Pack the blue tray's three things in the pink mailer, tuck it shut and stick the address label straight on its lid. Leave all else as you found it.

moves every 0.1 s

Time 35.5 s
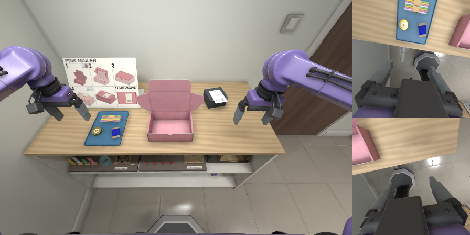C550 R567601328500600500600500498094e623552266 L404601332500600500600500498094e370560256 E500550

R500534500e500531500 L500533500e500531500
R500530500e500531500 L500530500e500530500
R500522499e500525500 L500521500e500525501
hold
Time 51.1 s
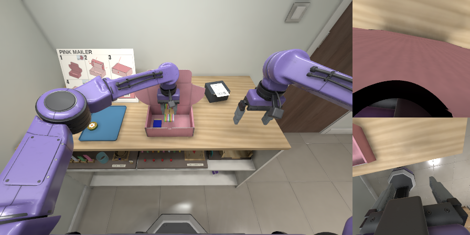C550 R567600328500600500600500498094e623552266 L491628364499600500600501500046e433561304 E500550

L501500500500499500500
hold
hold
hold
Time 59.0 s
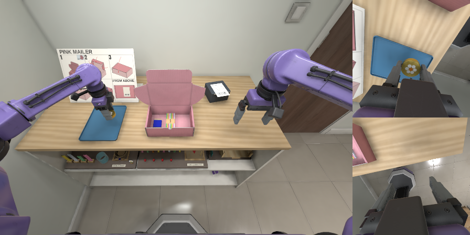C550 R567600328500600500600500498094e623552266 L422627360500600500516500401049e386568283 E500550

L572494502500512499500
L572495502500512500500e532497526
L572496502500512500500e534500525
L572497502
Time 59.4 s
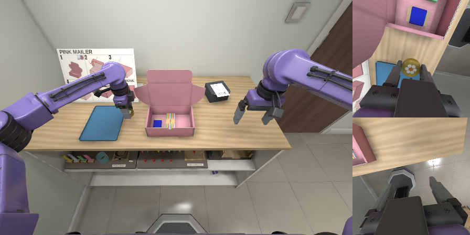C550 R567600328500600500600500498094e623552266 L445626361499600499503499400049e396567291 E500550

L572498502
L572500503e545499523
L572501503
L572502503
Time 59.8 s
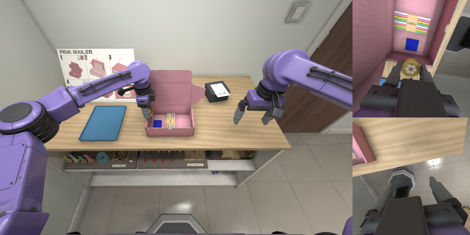C550 R567600328500600500600500498094e623552266 L468626362500600499501499400049e410566299 E500550

L572502503e556500517
L572502504e559503513
L572502504e562504509
L572502504e568507506
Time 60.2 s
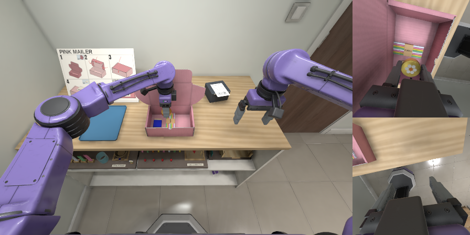C550 R567600328500600500600500498094e623552266 L491627363499600499501499400049e429566304 E500550

L568502503
L550502502
L528501501
hold
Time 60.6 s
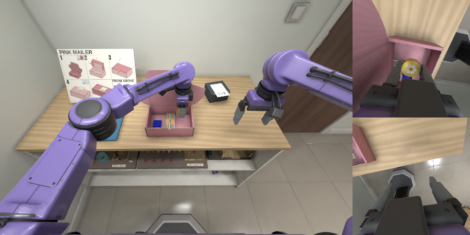C550 R567600328500600500600500498094e623552266 L506628364499600499501499400049e447568304 E500550

hold
hold
hold
hold
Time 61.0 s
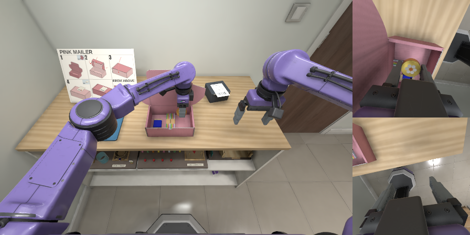C550 R567600328500600500600500498094e623552266 L506627364500600500501500400049e448568304 E500550

L500519500
L500537500
L500552500
L500553500e504529498
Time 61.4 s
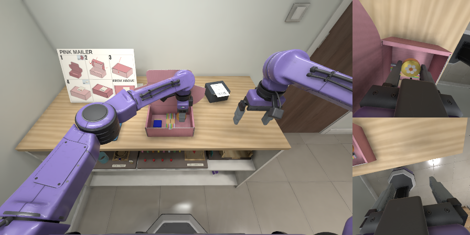C550 R567600328500600500600500498094e623552266 L507638364500600499501499400049e449572304 E500550

L500546500e503525497
L500536499
L500523499
L500512500501501500511
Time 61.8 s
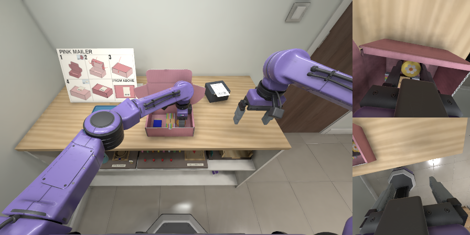C550 R567600328500600500600500498094e623552266 L506649364500600499501499400049e450579304 E500550

hold
hold
L499500500500500500500
hold
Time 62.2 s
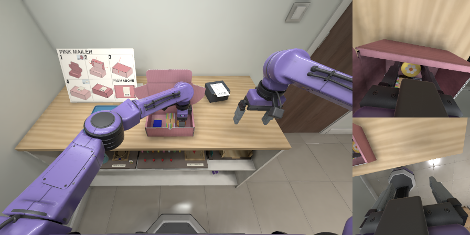C550 R567600328500600500600500498094e623552266 L507650364500600500500500400060e450579303 E500550

hold
hold
hold
R495499509501492501460 L500478500
R490497518502485502460 L500455500
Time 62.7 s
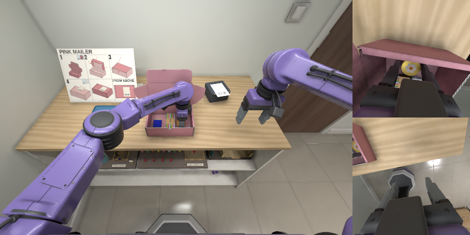C550 R566600329499600500600501501058e623552266 L506647364500600500500500400060e450579304 E500550

R486496526503479503461 L499436500e489469504
R485495528504477503500 L495432499e487468502
R485496528504476503500 L483438499500500498500
R485495528504476504500 L470447498500500497475
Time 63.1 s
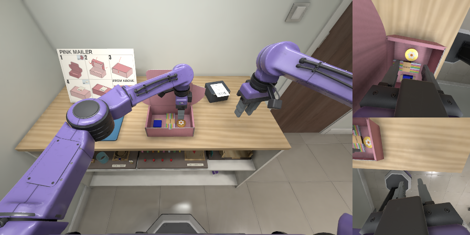C550 R562599338496600503596503526034e619551272 L504627364501600501500501400055e445569305 E500550

R484496529504476504500 L454458498499500495500
R483495529504476504500 L443466497499500494500e436485495
R483496529504476503500 L436470497499500494500e433490490
R484496528504476503500 L434471496499500494500e435493486
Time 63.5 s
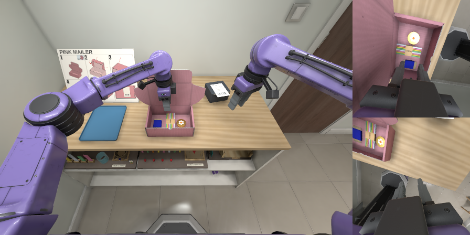C550 R557598347491599505586506551034e615552278 L487616363507600501500501400035e427563303 E500550

R484495528504477504500 L433472496499500494500e439494482
R485495528504477504500 L434472496499500494500e444494479
R485495528504477504500 L433473496499500494500e448495477
R485496528504476504500 L434472497499500493500e454496477
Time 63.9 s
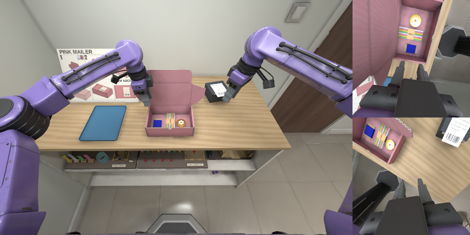C550 R552596356485599505570507571034e609553284 L466607362514599500500500400035e408561297 E500550

R484496528504476504500 L439473501499500493500e463497479
R484496528504476504500 L448475508500500493500
R483496528505477504500 L466477521500500493500
R482496528505477503500 L483479535500500493500
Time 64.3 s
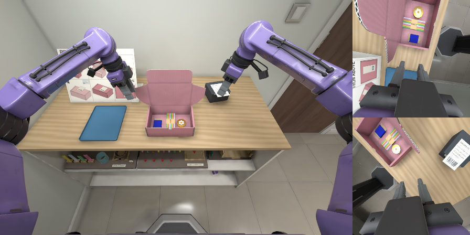C550 R547594365479598505548506587034e602555291 L451599365522598500500500400035e399560292 E500550

R480497527504478503500e470508520 L501482546500500493500
R480498525504479503500 L512485552500500494500
R477498524503480503500 L515490544500500495500
R474498525504479503500 L511494528
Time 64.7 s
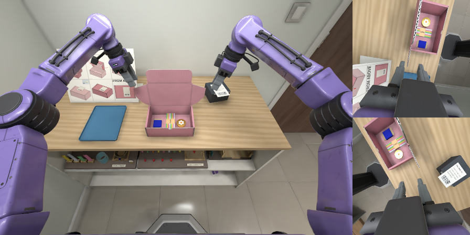C550 R540594373475597503526504596034e592557297 L453594380529596499500499400035e415558299 E500550

R471497526504478503500 L506497512
R468497526504477503500
R472497522504481503500
R481499514503487502500
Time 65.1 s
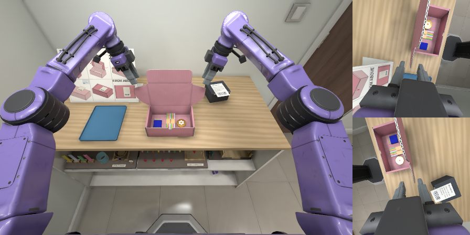C550 R531593381471596500502501600034e575558303 L454594382529596500500500400035e421558301 E500550

hold
R499500502
hold
hold
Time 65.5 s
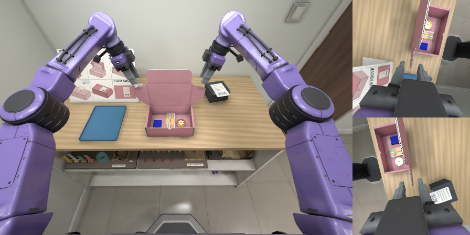C550 R530593382471596500499500600034e570558304 L454594382529596500500500400035e420558301 E500550

hold
hold
hold
L500500500
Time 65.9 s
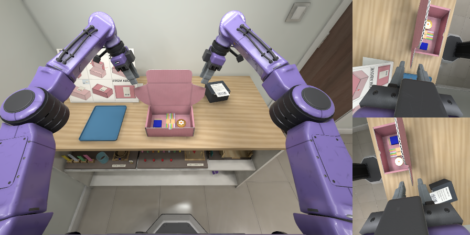C550 R530593382471596500499500600034e571558303 L454594382529596500500500400035e420558301 E500550

hold
hold
hold
R496515499 L504515497
R491529498 L509529496500499500500
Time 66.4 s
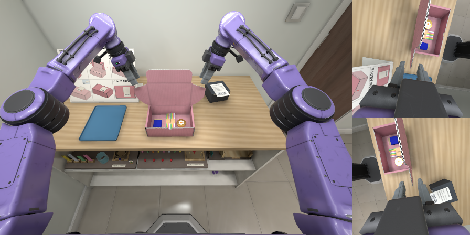C550 R529595382471596500499500600034e571558304 L454596382529596500500500400035e420558302 E500550

R488541498 L512541496e485521498
R487541499e504521502 L512541498e490521501
R491530499 L509530499
hold
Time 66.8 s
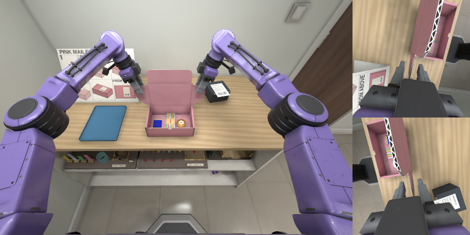C550 R525607381471596500499500600034e573564304 L458608381529596500501500400035e417564301 E500550

R499505499
R500501499500500500465 L501500499500500500465
hold
hold
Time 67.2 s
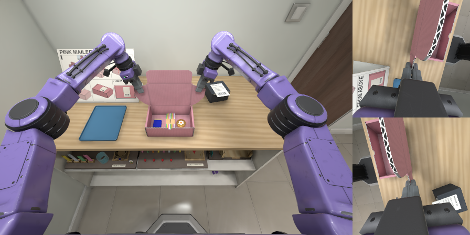C550 R525607381471596500499500600002e573565304 L458608381529596500501500400006e417565301 E500550

hold
R500500500500501500500 L500500500500499500500
R500500498500507500500 L500500498500493500500
R499500496500515500500 L501500496500485500500
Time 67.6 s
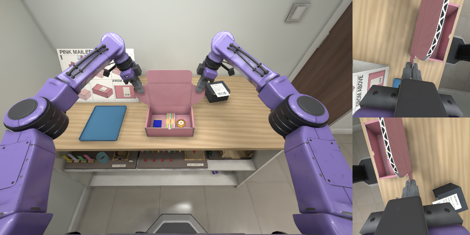C550 R525607381471596501503500600002e574565304 L458608381529596501504500400006e416565301 E500550

R499500494500521500500 L501500494500479500500
R498500493500524500500 L501500493500476500500
R498500493499524500500 L502500493500475499500
R498500493499525500500e517496494 L502500494500475499500e481498492
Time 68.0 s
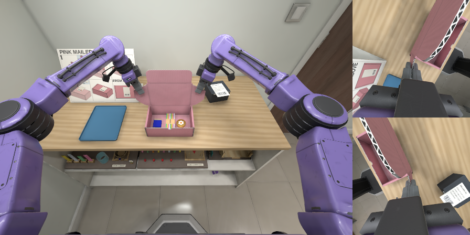C550 R525607379472596508528500596002e581563302 L458608379528596509530500405006e409563298 E500550

R497500494499525500500 L503500494500475499500
R497500494500525500500 L503500494500475500500
R497500494500525500500 L504500494500475500500
R496500494500525500500 L504500494500475500500
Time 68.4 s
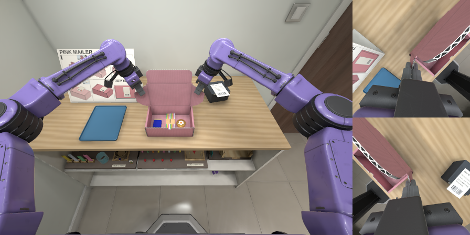C550 R524607377475596516553499585002e586561300 L459609377524596516555500416006e404562296 E500550

R496500495499525500500 L504500495500475499500
R496500495499525500500 L505500495500476499500
R495500495499524500500e500492498 L505500495499476499500e497493497
R495500495500524500500e499492499 L505500495500476500500e499493498
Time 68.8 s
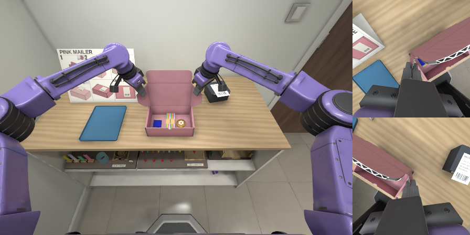C550 R523607376480596522574500567002e588558299 L461609375519596522575500434006e402559294 E500550

R495500495500524500500e498492499 L505500495501476500500
R495501494502524500500e500491498 L506501494502476499500
R494501492504524501500 L506501493504476499500
R494502491506523501500 L506502492507477498500
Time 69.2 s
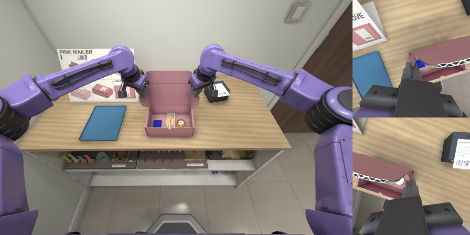C550 R521608374487595530589498545002e588555298 L462609373512595529590501457006e402556293 E500550

R492502489508523502500 L506503491508477498500
R491503489508523502514 L506503490509478498500
R490504488510522503500 L506504489510478497500e495491494
R489505488511521503500 L506505489511479497500e495494495
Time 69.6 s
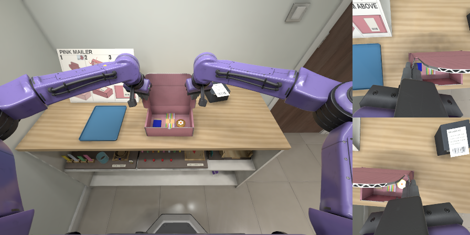C550 R519609370494591542598497521002e588550297 L464610370505591541598503481006e400552291 E500550

R490506488513519504500 L507506489513480496500e495496495
R491506487513518504500 L507506488514482496500e496496496
R492507487514517505500e498493498 L507507487516484496500e496497496
R495508488516515505500e498495499 L505508487517485496500
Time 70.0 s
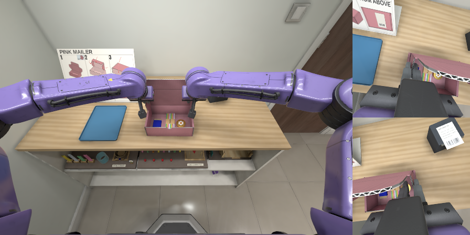C550 R517611367500583556600500500016e588546296 L466612367499583556600500502006e398551289 E500550

R497511487519510504500e501498499 L504511486519490497500
R499513485522505503500e503500499 L503514486521494498500
R499515484524502501500e502504501 L501516485523498499500
R499516484525500501500 L501517485524500499500
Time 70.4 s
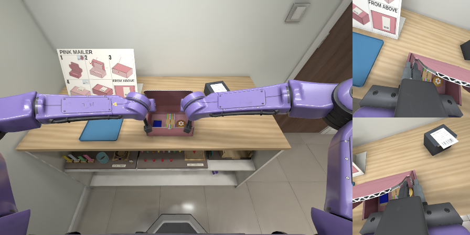C550 R516615362503567574600503493016e588546296 L466616363496568573600496509006e396552289 E500550

R499517485525500501500 L501518486525501500500
R499518487525500501500 L501518487525501500500
R499519488525500501500 L501519489525500500500
R499520489525500500500 L501519490525500500500
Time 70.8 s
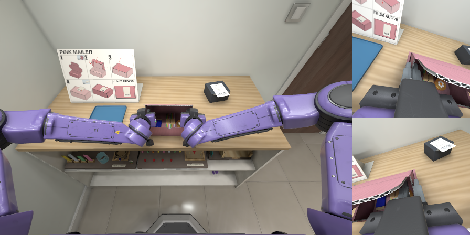C550 R516621358502545589600506495016e586551298 L466622359496545589600494508006e395559289 E500550

R499521491525499500500 L502520491525500500500
R499520492524499500500 L502520492524501500500
R499515494517499501500 L502515494518501500500
R499508496510500501500
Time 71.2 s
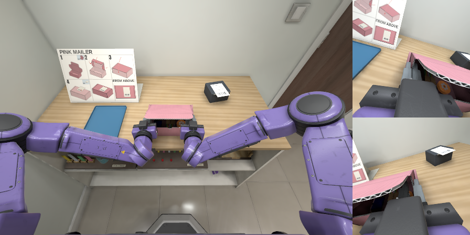C550 R516627356501523597600507497016e582561302 L466627356497523597600492506006e397569292 E500550

hold
hold
hold
L500500500500500501500
R500500500500500500528
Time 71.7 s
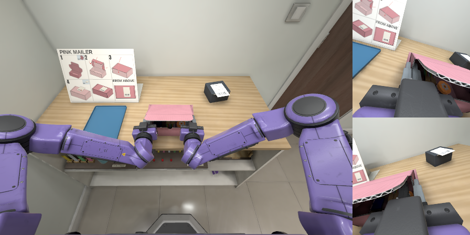C550 R516627355502521598600508497016e581563302 L466627356497521598600492505006e398571293 E500550

hold
hold
hold
R500499494
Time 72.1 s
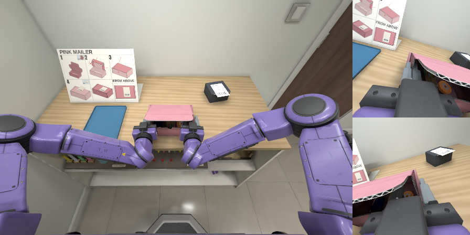C550 R516627355501521598600508497044e581563302 L466627356496521598600493505006e398571293 E500550

R500496482e509507498
R500494471e514516497
R500492465e519521496
R510494469496500500500
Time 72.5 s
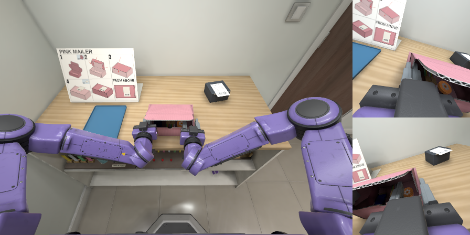C550 R516625348501521598600508497044e584566302 L466627356496521598600493505006e398571293 E500550

R528498480489500499500
R545501493483499500500
R555500503479498501500
R557496511478496503500
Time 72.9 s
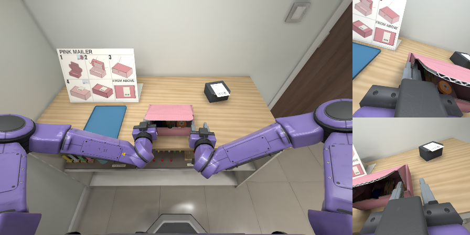C550 R527625344501535594600507497044e597560295 L466627356497521598600493505006e398571293 E500550

R555491518479493506500
R553486524480490508500
R551484527480489509500
R544483527481488510500
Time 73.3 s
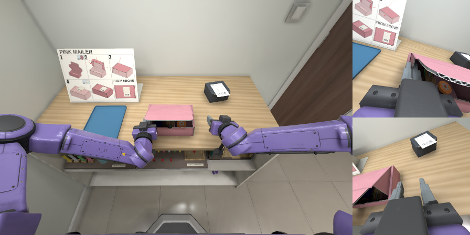C550 R545622351491555583599513503044e617551275 L466627356497521598600493505006e398571293 E500550

R534485526482487510500
R518487525486484510540
R502491523490481509540
R489495519494480508540e477467511
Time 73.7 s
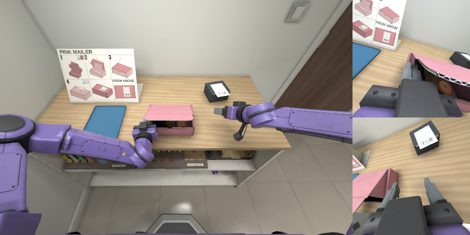C550 R553618359472567568596525515083e620544266 L466627356496521598600493505006e398571293 E500550

R483497516497482507510e471469518
R482498515499485505500e479485518
R478499514500485505500e496512516
R473500514499483506500e514548515
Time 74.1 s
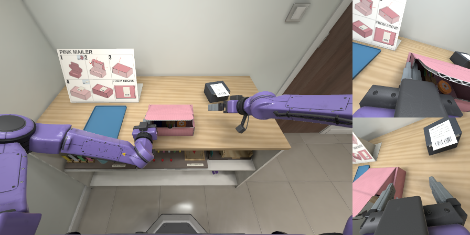C550 R547618364456567560590531532093e613538272 L467627356496521598600493505006e398571293 E500550

R471501514498480507500
R471501514497478508500
R471501514497477508500
R469501513498477509500
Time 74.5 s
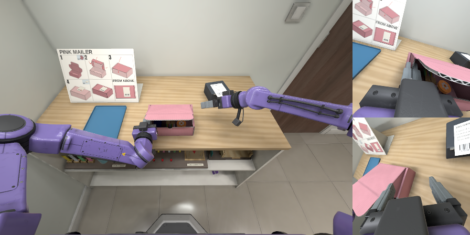C550 R538618368439565546578539549093e616556278 L466627356496521598600493505006e398571293 E500550

R468501513498477509500
R468501513498477509500
R468501514497477509500
R468501514497477509500
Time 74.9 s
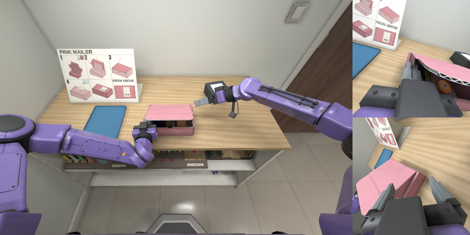C550 R528619373424560527560547565093e610568287 L466627356496521598600493505006e398571293 E500550

R468501514497477509500
R468501514498478509500
R471501512498480508500
R480501508499486505500
